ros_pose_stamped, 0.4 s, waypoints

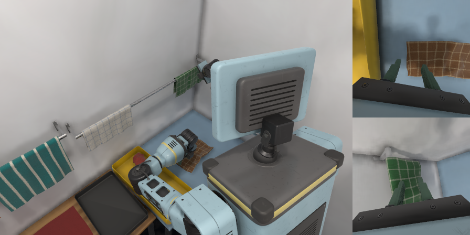R 710 -231 401, 72 -23 -66, -70 -21 -69, 34. L 459 26 68, 10 2 -99, 15 -99 0, 52. Base. Camera -122 456 1099, 60 -39 -70, -52 -85 2
right_pose: {position: {x: 0.7100, y: -0.2308, z: 0.4012}, orientation: {x: -0.681, y: 0.605, z: -0.379, w: 0.168}}
right_gripper: {position: 0.0337}
left_pose: {position: {x: 0.4590, y: 0.0261, z: 0.0681}, orientation: {x: -0.996, y: -0.076, z: -0.052, w: 0.005}}
left_gripper: {position: 0.0523}
base: {forward: 0.0000, left: 0.0000, turn_left: 0.000}

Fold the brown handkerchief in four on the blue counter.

right_pose: {position: {x: 0.6818, y: -0.2109, z: 0.3420}, orientation: {x: -0.680, y: 0.602, z: -0.373, w: 0.192}}
left_pose: {position: {x: 0.4517, y: 0.0215, z: 0.0661}, orientation: {x: -0.998, y: 0.013, z: -0.064, w: 0.004}}
base: {forward: 0.0000, left: -0.0001, turn_left: 0.000}
